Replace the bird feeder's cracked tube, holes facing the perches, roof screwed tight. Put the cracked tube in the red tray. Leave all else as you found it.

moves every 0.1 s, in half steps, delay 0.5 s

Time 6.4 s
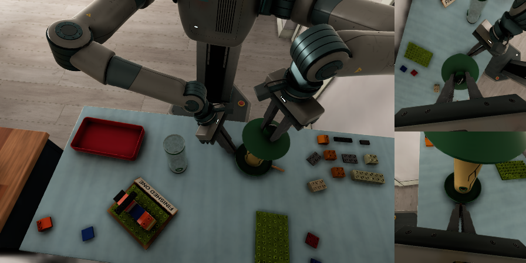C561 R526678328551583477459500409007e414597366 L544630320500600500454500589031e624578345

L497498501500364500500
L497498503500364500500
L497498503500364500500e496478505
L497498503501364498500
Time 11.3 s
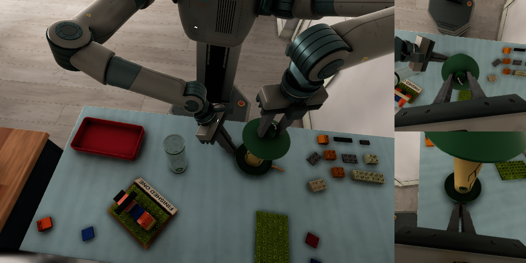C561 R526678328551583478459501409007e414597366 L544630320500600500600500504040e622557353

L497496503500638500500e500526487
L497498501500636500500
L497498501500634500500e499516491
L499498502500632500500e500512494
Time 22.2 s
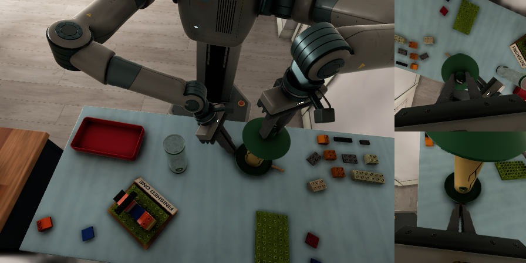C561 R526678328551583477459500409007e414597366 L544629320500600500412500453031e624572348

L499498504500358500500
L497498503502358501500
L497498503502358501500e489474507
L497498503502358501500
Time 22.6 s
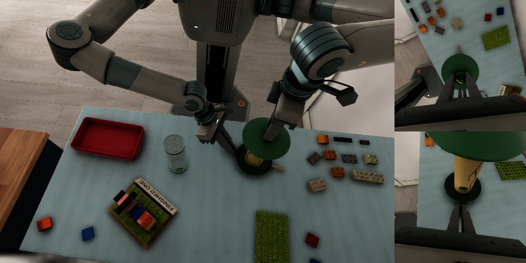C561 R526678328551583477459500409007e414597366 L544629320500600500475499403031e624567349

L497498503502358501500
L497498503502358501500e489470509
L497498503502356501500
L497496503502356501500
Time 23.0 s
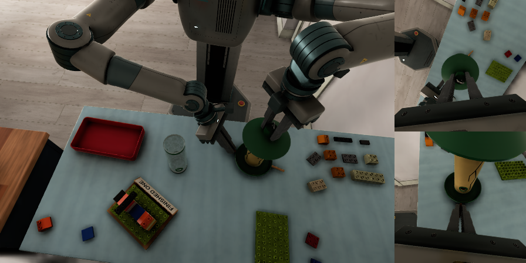C561 R526678328551583477459500409007e414597366 L544629320500600499554499416031e623562351

L497496503502356501500e488466513
L497494501500358500500
L497494501500358500500
L497492501500358500500e482462517
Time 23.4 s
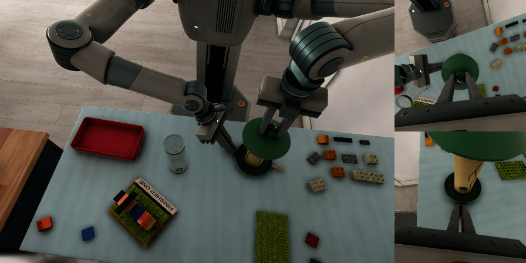C561 R526678328551583477459500409007e414597366 L544629320500600500598500483031e622557353

L499492504500358500500e481458519
L499490504500358500500e478454523
L499490504500376500500e479460519
L497490503500418500500
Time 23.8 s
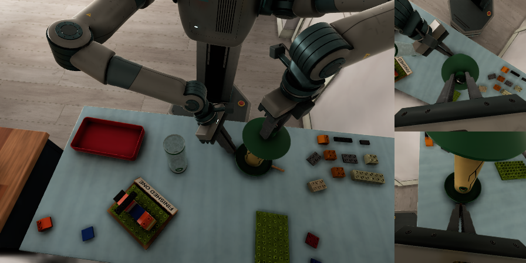C561 R526678328551583477459500409007e414597366 L544629320500600500579500561031e620551356

L497490503500460500500
hold
L499490504
hold
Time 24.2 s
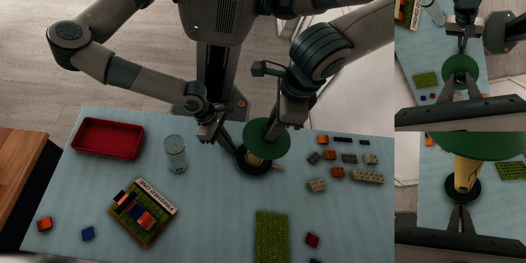C561 R526678328551583477459500409007e414597366 L544629320500600500519500598031e618544359

L499490504500500500510
L499492504500500500509
hold
L499500502
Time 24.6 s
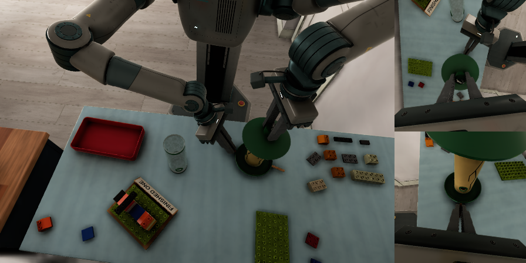C561 R526678328551583477459500409007e414597366 L544629320500600500483500598031e616541361

L499500502502502501500
L499500502500536500500
L499500504500582500500
L499500502500620500500e525562468
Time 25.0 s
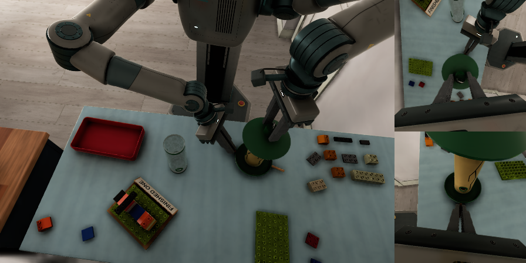C561 R526678328551583477459500409007e414597366 L544628320500600500482500598040e616540361

L499500502500638500500
L499498502500642500500
L499498502500642500500
L499498504500642500500e508540480
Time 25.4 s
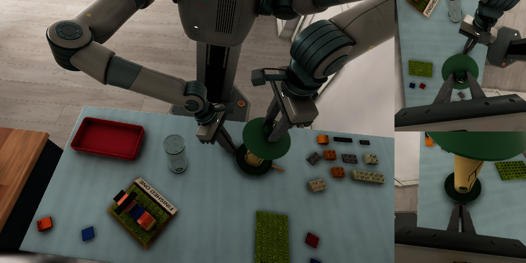C561 R526678328551583477459500409007e414597366 L544628320500600500492500600040e616541361

L499498502500642500500
L499498504500642500500e505532483
L499500502500642500500
L497500503500642500500e501530484
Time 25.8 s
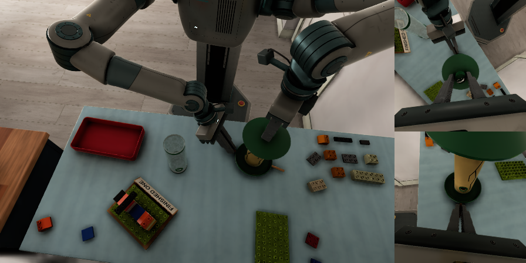C561 R526678328551583477459500409007e414597366 L544628320500600500565500576040e620551356

L497500501500644500500
L499498502500644500500
L499498502500642500500e500530485
L499498504500640500500
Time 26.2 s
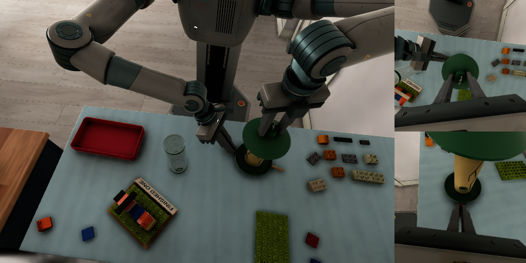C561 R526678328551583477459500409007e414597366 L544628320500600500599500515040e622557353

L497500503500638500500e499516491
L497498503500638500500e498512493
L499500502500640500500
L499498502498642499500e499522489
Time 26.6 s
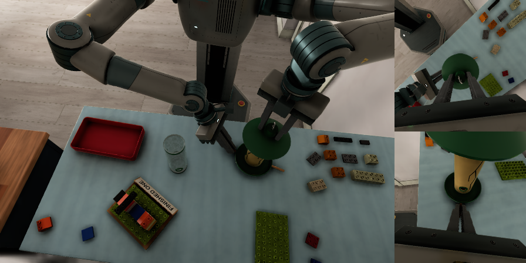C561 R526678328551583477459500409007e414597366 L544629320500600500578500437040e623563351

L499498502499642502500
L499498504500642500500e499524489
L499498504500642500500
L499500502500644500500e499522491
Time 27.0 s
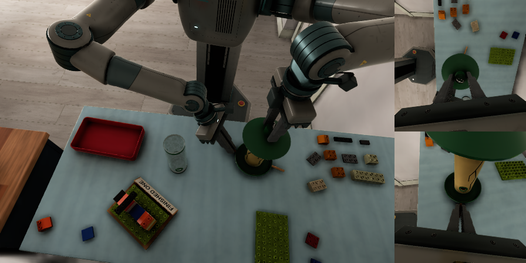C561 R526678328551583477459500409007e414597366 L544629320500600500498500400040e623566349

L497498501499644502500
L497500501499642502500
L499498504500642500500e497526489
L499500504498642499500
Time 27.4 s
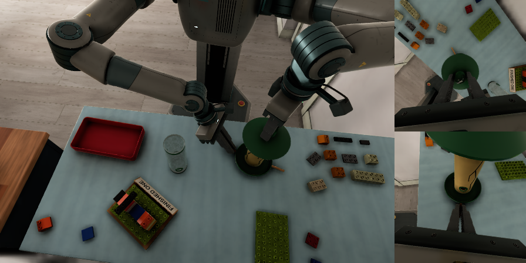C561 R526678328551583477459500409007e414597366 L544629320500600500425500434040e624570348

L499498502500642500500e497522491
L499500502500610500500
L499498502500566500500
hold
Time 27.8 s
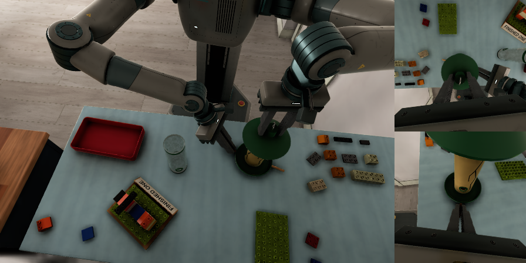C561 R526678328551583477459500409007e414597366 L544629320500600500401500511040e624574347

L497496503500506500460
hold
hold
hold
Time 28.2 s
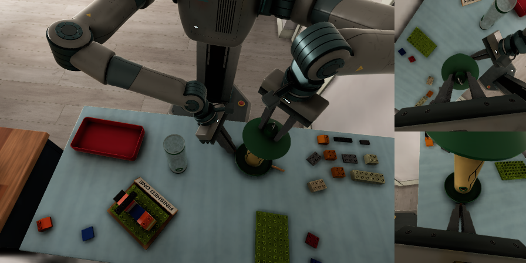C561 R526678328551583477459500409007e414597366 L544629320500600500434500575040e623577345

hold
L499498504500472500500
L499498504500432500500e499492502
L499496504500398500500
L499496504500382500500e500480506
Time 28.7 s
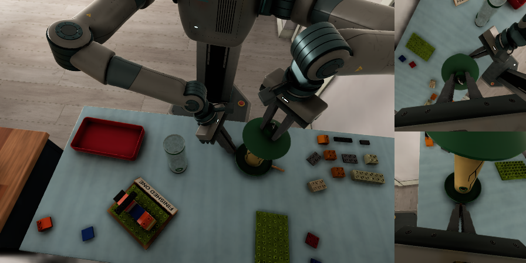C561 R526678328551583477459500409007e414597366 L544629320500600500439500579031e623578345

L497494503500378500500
L497494503500378500500
L497492503500378500500e496478505
L497492503500378500500e496474507
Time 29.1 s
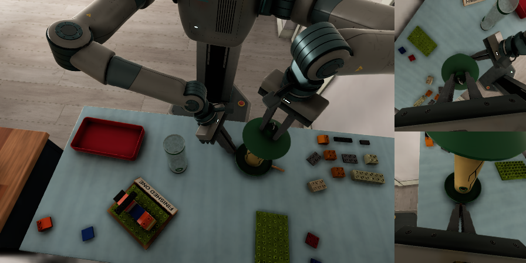C561 R526678328551583477459500409007e414597366 L544629320500600500423500564031e623578345

L499490502500376500500e498474508
L499490504500378500500e496478507
L499490502500404500500e498482506
L499494502500444500500e496492501
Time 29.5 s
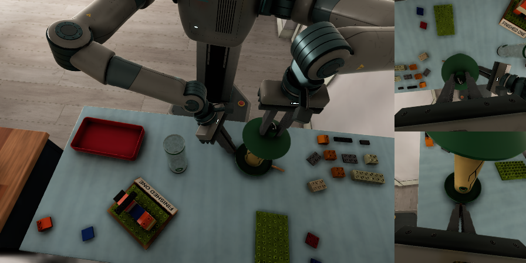C561 R526678328551583477459500409007e414597366 L544629320500600500400500508031e624574346

L499496502
hold
hold
hold
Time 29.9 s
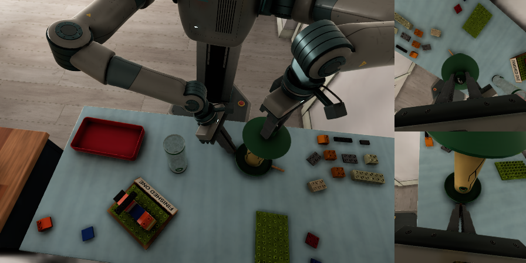C561 R526678328551583477459500409007e414597366 L544628320500600500425500434031e624570348

L497492503
L497486503
L497474503
L499460502
L501440496
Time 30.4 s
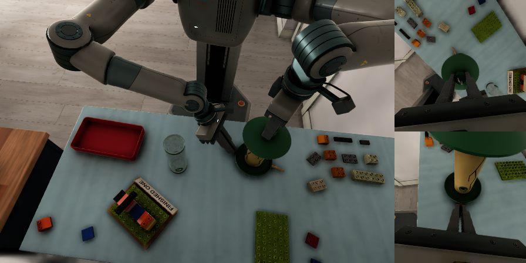C561 R526678328551583477459500409007e414597366 L544628320500600500437500423031e624569348

R499498502500500500518 L505426483
L520436450e485480500
L533460414e485494493
L546482387e483508486
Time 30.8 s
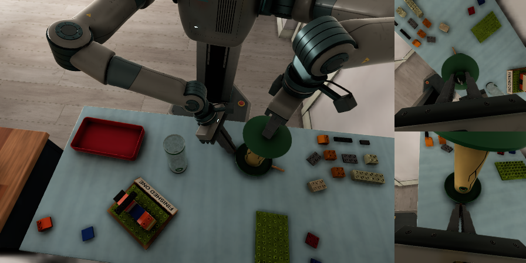C561 R526678328551583477459500409007e414597366 L544627320500600500436500423031e623568348

R497498501500500500504 L551494376e477514480
R494490505 L553496372e469514478
R489478507499500497511 L550498373e458512472
R486458510499502497500 L551498371e449512469
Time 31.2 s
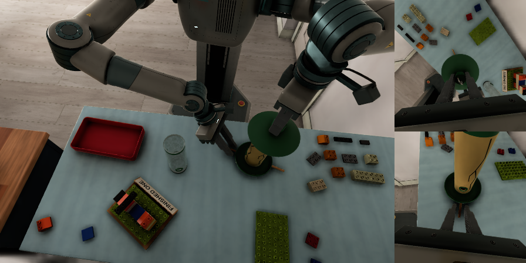C561 R526678328551583477459500409025e414597366 L545617317500600500436500423031e622565349

R486438510497504495514e475464513 L551498376e441512467
R502418507493510487500e474466515 L547498383e433510466
R521404500488516477516e475484513 L542498398
R539400497484522470500e476506509 L530498424
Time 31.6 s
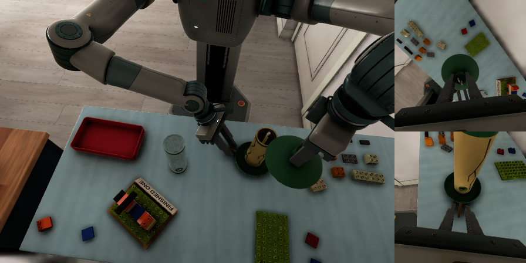C561 R526677328550583477459500409040e414597366 L554615294499600501436500423031e619566347

R546400493482526465517e489530503 L520498450
R554410488480526464500e499550496 L510496474
R560424481479524466500
R561460471482518476500
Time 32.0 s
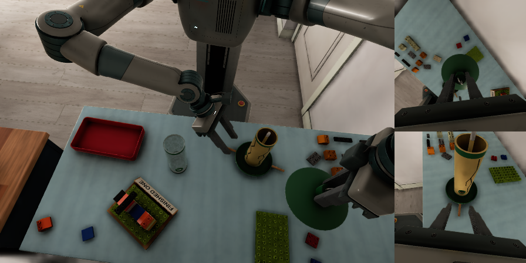C561 R525667329553580473456500410068e410592368 L562615273499600501436500423031e610568342

R559496464
R556524463e551548478
R549534465497502497500e548538481
R536530473
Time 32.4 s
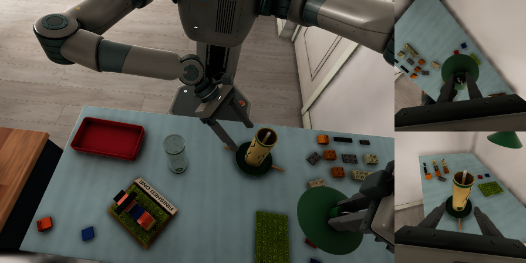C561 R533652327562566457443500418087e408594369 L565615264500600500436500423031e603568339

R524522482 L499498504
R511510491
L499496504
hold
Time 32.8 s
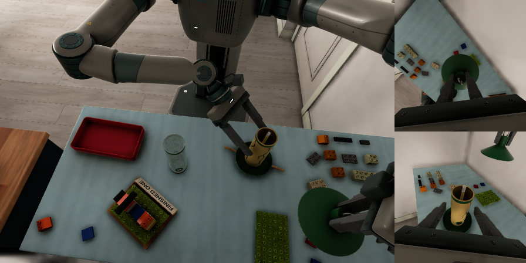C561 R543651321564558450438500421087e414604365 L566615264500600500436500423031e602569339

hold
hold
hold
R499498502500500500469
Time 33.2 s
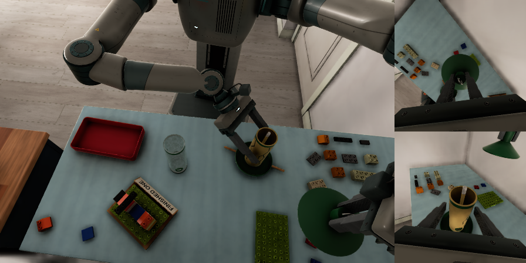C561 R547655317564557449438500421087e420608364 L566615264500600500436500423031e602568339

hold
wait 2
R499494504
R499490504
R499472504
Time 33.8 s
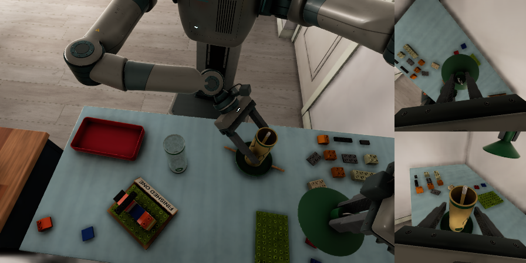C561 R547655317564557449438500421082e420608363 L566615264500600500436500423031e602568339

R499450502
R499418502e497430501
R499390502e499406504
R499370504e500392508
R499360504e502388513
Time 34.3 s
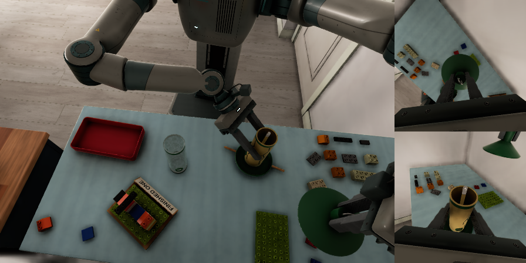C561 R547654317564557449438500421059e420608363 L566615264500600500436500423031e602568339

R499356504e503390518
R497356501e502396521
R497362501e503406524
R499372504e505420523
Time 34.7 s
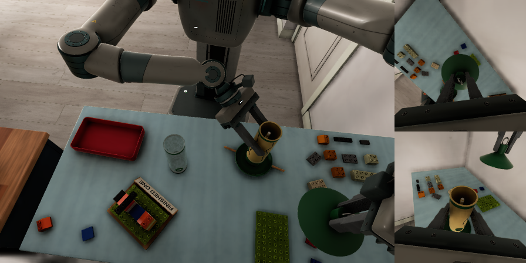C561 R547646317564557449438500421059e420599364 L566615264500600500436500423031e602569339

R499396504e507438519
R499422504e504458514
R499452504
hold
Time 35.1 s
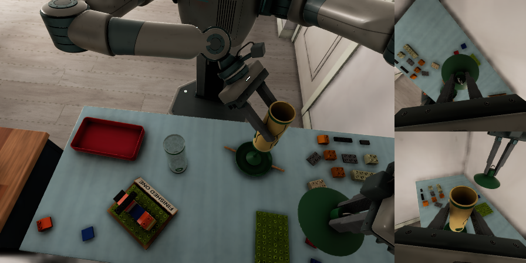C561 R547620317564558449438500422059e420580366 L566615264500600500436500423031e602568339

hold
hold
hold
R490498505501498503500
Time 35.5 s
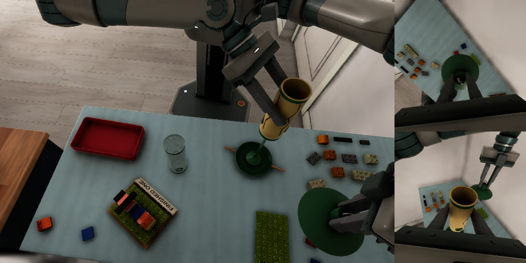C561 R547602317564558449438500422059e421567370 L566615264500600500436500423031e602568339

R479498506505498506500
R455496509509496511500
R435498513514494517500
R409502518519490525500
R390512522523488532500
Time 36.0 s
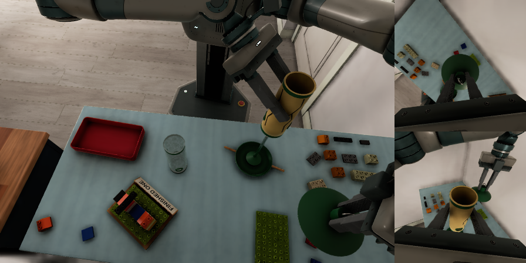C561 R547599317564557449438500421059e421566371 L566615264500600500436500423031e602568339

R377528524524486537500
R370546527525484539500
R366560527525484539500
R366568527525486541500
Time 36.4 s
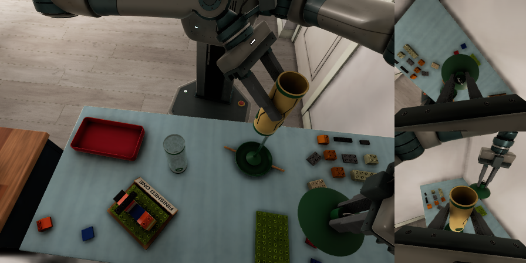C561 R541599318562563453440500420059e418564372 L566615264500600500436500423031e602568339

R364570527524486543500e471508512
R364570525522486543500e476504511
R364568525522486543500
R363568524520486544500
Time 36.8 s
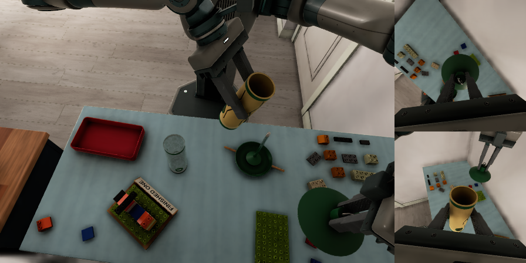C561 R525602321553577465445500417059e410564376 L566615264500600500436500423031e602568339

R363568524520486544500
R363568524519486546500
R361566524517486545500
R361564522517486547500
